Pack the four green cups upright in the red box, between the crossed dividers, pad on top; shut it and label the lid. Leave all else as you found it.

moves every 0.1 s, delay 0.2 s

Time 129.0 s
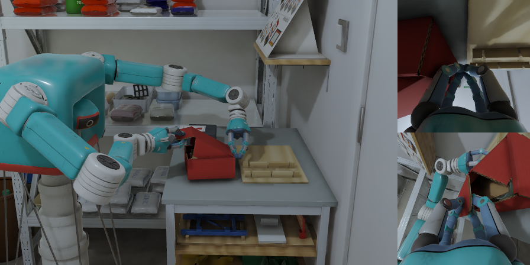C518 R483614597574501567475593526002t500494624i510500623m500509623r490500623e439604489 L529635610497577436573546551001t500507623i507500623m500493623r493500623e472583686

R510510501494506478500i482501490m499484491r516501492
R509507500495505487500i482501489m499484490r516501491
R508504499t500505497i486501492m499488493r512501494
R506500498497504506500t500502499i495500498m500496498r504500498
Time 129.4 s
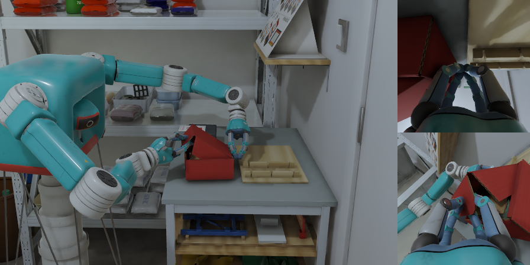C518 R485617598574480564507597522003t500494624i512500624m500510624r490500623e436613493 L529635610497576436573545551001t500507623i507500623m500493623r493500623e472583686

R504495498497504515500t500499500i501500500m500501500r499500500
R501490499498502524500t500498500i501500500m500502500r498500500 Lt500496498i496500498
R499486500499501532500t500497500i502500499m500503500r497500500e522458497
R497482501501500537500t500497500i502500499m500504500r497500500e527442498
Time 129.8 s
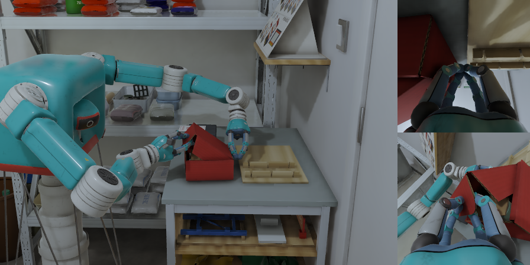C518 R486615597577494564490597522007t500491624i515500625m500512625r487500623e439608491 L529636609497576436573546551001t500507623i507500623m500493623r493500623e472583686

R498479501502499539500t500492499i505500498m500506499r492500500
R499480500503499536500t500491499i504500499m500504499 Li496500497
R498482500503500530500t500494499i499500499m500501499r499500500
R491487498502500521500t500497500i500500501m500502500r500500501 Lm500505497
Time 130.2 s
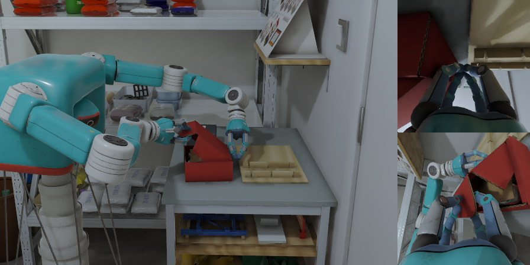C518 R485609597571528565446581524016t500486623i517500623m500515624r483500623e446590490 L529636609497576436573546551001t500507623i507500623m500493623r493500623e472583686

R483492495501500512500t500497500i502500500m500504499r499500500
R478495493498501508500m500504500
R478494494496502507500r498500500 Lr504500497
R485491497493505509500t500496500i505500500m500505500r495500500
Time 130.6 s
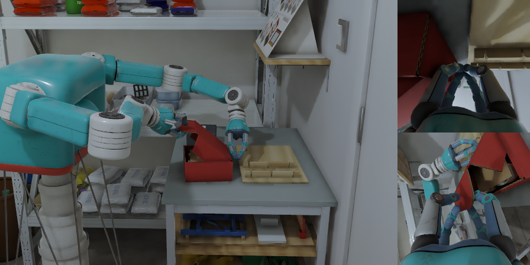C518 R479605595561546565426562525025t500480623i519500623m500519623r481500623e448574488 L529636609497577436573546551001t500507623i508500623m500493623r493500623e472583686

R493489499490508511500t500497500i503500500m500503500r496500500 Lt500497497
R500487501490510511500t500493500i507500500m500507500r493500500
R504487502492512511500t500497500i503500500m500503500r497500500 Lt500497498
R506486503493513512500t500493500i508500500m500508500r492500500
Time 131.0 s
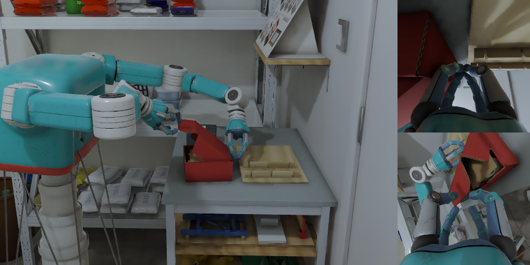C518 R476602594559560554421555525032t500477623i523500623m500522623r478500623e450565492 L529636609497577436573546551001t500507623i508500623m500493623r493500623e472583686

R508486504494514512500t500498500i503500500m500503500r497500500
R509486505494514511500t500492500i509500500m500509500r491500500
R510486506495514511500t500498500i503500500m500503500r497500500
R511485508495514512500t500491500i509500500m500510500r490500500
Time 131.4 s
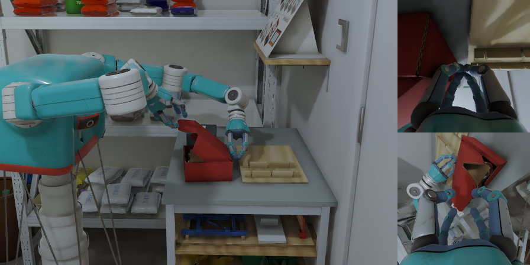C518 R479597595557574536418545536043t500471623i529500623m500528623r472500623e454553502 L529636609497577436573546551001t500507623i507500623m500493623r493500623e472583686

R512484509495514512500t500498500i502500500m500503500r497500500
R513484510496514512500t500490500i509500500m500510500r490500500
R515485510497514512500t500498500i502500500m500502500r498500500
R518487510497513513500t500490500i510500500m500510500r490500500
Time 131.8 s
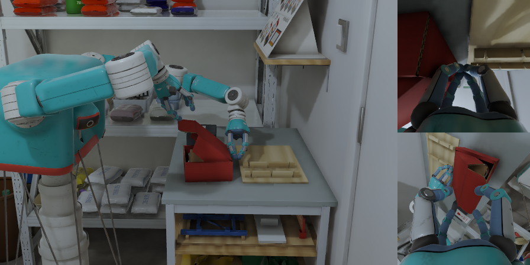C518 R485591598548586518420534550057t500465623i535500623m500535623r465500623e456546514 L529636609497577436573546551001t500507623i507500623m500493623r493500623e472583686

R521490511498513513500t500498500i503500500m500503500r498500500
R523495512498512514500t500490500i511500500m500510500r490500500
R524500511498511514500t500498500i503500500m500502500r497500500
R519505508498509513500t500491500i509500500m500509500r490500500
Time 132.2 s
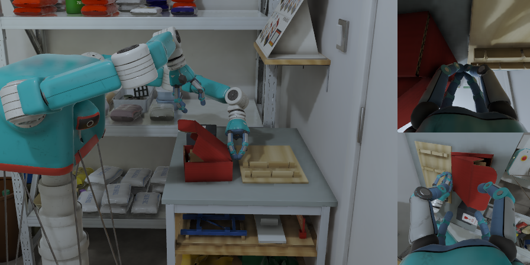C518 R493587602533594506427521565071t500458623i542500623m500542623r458500623e457544527 L529636609497577436573546551001t500507623i508500623m500493623r493500623e472583686

R511508504498506511500r493500500
R504506501498503507500
hold
hold
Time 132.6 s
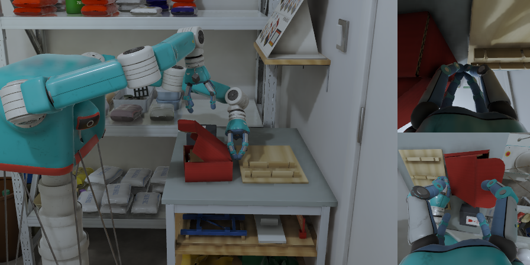C518 R499590605514599500431510572088t500449623i550500624m500550623r449500623e458547541 L529636609497577436573546551001t500507623i508500623m500493623r493500623e472583686

hold
R494506500500499500500
R489515500500497500500
R486519499500496500500
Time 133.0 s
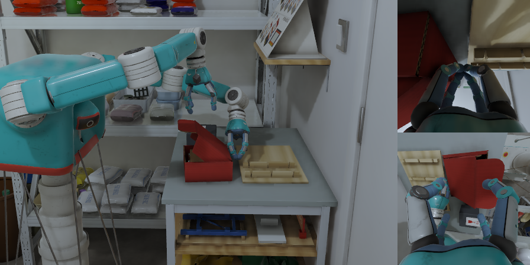C518 R498592605514599499431510572089t500448623i551500624m500551623r448500623e459548541 L529636609497576436573546551001t500507623i508500623m500493623r493500623e472583686

R485519499500496500500e502508488
R486518499500496500500e502506491 Lt500496498
R487516499500497500500
R490514500
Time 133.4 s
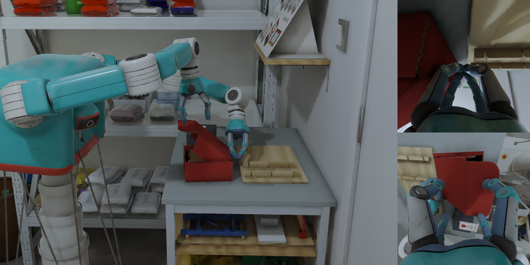C518 R493600604514599500427510567089t500448623i551500624m500551623r448500623e460551537 L529635609497577436572546551001t500507623i508500623m500493623r493500623e472583686

R494512500
R496512500
R496513500i501500500
R497514500
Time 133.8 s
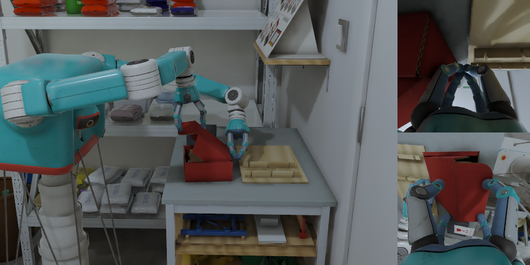C518 R490606604514599500426510566089t500448623i551500623m500551623r448500623e460553535 L529636609497577436572546551001t500507623i508500623m500493623r493500623e472583686

R498515500i501500499
R501515500500500499500
R504514500500500497500
R505512501500500495500
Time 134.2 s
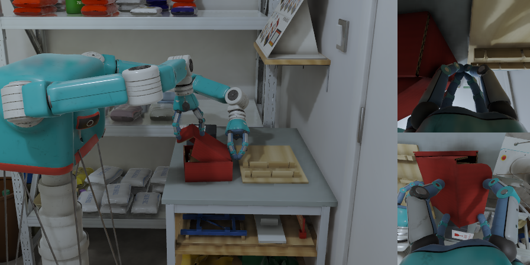C518 R489612604513599500426510566090t500448623i552500623m500552623r448500623e461557535 L529636609497577436573546551001t500507623i508500623m500493623r493500623e472583686

R506510501500500493500i500500501
R506508501501500494500m500499500
R506506500
R506505500m500498500
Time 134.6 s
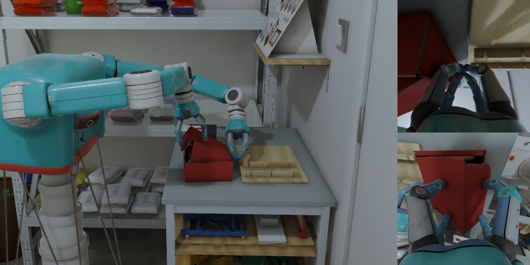C518 R492618605521598501427515566091t500448623i553500623m500553623r448500623e461560534 L529636609497577436573546551001t500507622i507500623m500493623r493500623e472583686

R505504500i498500500
R504503500
R503502500i497500500 Lr504500498
Rm500497500
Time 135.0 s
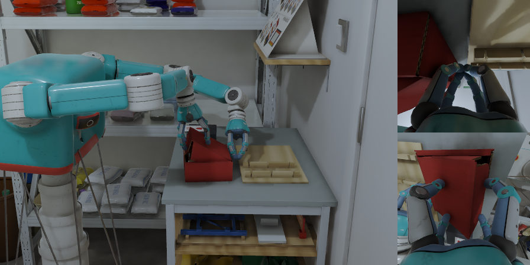C518 R494620605522598502427515566091t500448623i553500623m500553623r448500623e461561535 L529636609497576436573546551001t500507623i508500623m500493623r493500623e472583686

hold
hold
R499500500500500497500i497500500
R499501500500500495500
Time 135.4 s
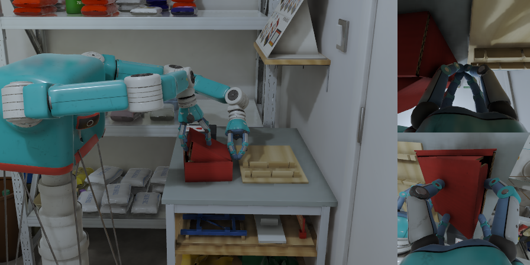C518 R494621605522598501427515566091t500448623i553500623m500552623r448500623e461562535 L529636609497577436573546551001t500507622i508500623m500493623r493500623e472583686

R499502499500500493500m500497500
R499503499500500492500
R498504500500500492500e500498498
R498505500501500494500e500499498
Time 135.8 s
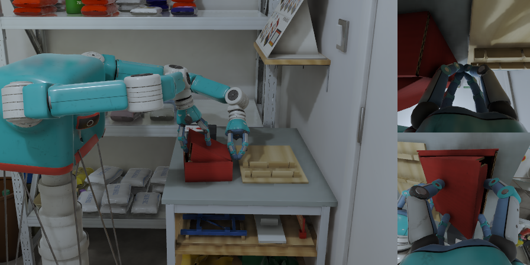C518 R494622605530595502428522566090t500448623i552500623m500552623r448500623e461562534 L529636609497576436573546551001t500507623i508500623m500493623r493500623e472583686

R497504500
R497503500m500498501
R497503500500500502500i498500501
R498501500499500505500r501500500 Li496500498
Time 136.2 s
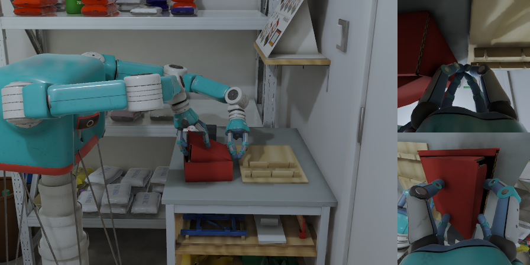C518 R494624605535594503429525566090t500448623i551500623m500551623r448500623e461561533 L529635609497577436573546551001t500507623i507500623m500493623r493500623e472583686

R498500500499500508500
R498501500499500509500t500501500 L500497500
R497503500499500508500i498500500r502500500 L502489500
R496504500500500507500r503500500 L504481501500500498500t500497498
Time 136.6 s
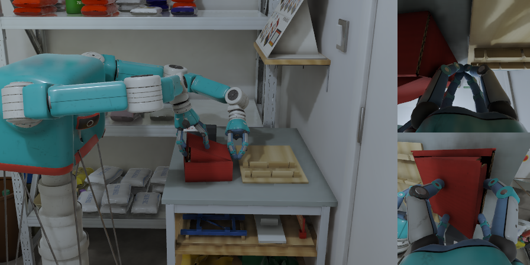C518 R493624604528596502428520566091t500448623i552500624m500552624r447500623e462562533 L529635609497577436573546551001t500507622i507500623m500493623r493500623e472583686

R496504500500500506500 L503478507501499494500t500499499i498500499m500503498r502500499
R497505500499500506500i499500500r504500501 L499479513503498490500t500505499i504500500m500497499r495500500e497481524
R497505500499500507500i501500500m500500499 L496482520505497484500t500508500i508500501m500493500r491500501e492476536
R497504500499500509500m500501500r504500501 L493486523505497480500t500508500i508500501m500493500r491500501
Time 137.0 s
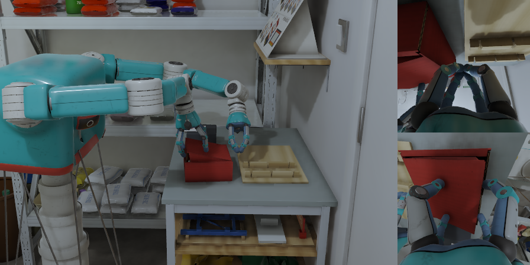C518 R492626604518598501426513566089t500448623i550500624m500550624r447500623e462565535 L530628612504578437575539553003t500509622i508500623m500492623r492500623e472577691

R497504500499500509500r505500501 L492490521505497482500t500506501i507500501m500494501r493500501
R497503501500500509500 L493492516503498487500
R498503500500499508500r505500500 L496494508502499493500t500500501i501500500r499500500
R499503500499499507500r505500500 Lt500499500r501500500
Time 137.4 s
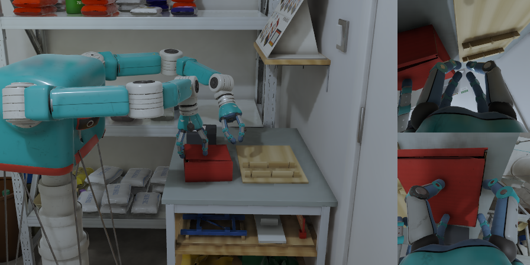C518 R491628604507600501426504567089t500449623i551500624m500551624r447500623e462567537 L528623620526578443580515558018t500516623i516500624m500486623r483500624e467569705

R498502500499500506500r506500500 Li499500500
R498501500499500504500 Lt500499500
Lr501500500
R498501500 Lm500501500
